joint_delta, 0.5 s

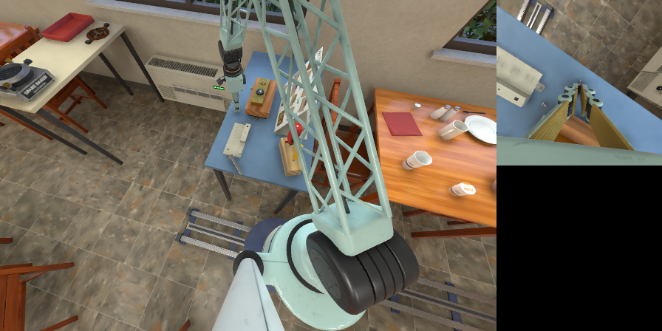R joints -24 55 95 -2 30 -78, 795 331 24, 1 -2 -100, 97 25 0, 7. Torso joints 235. Base. Camera 41 214 792, 43 3 -90, 6 -100 0

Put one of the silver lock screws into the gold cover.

R484452498427558535493 B500500500
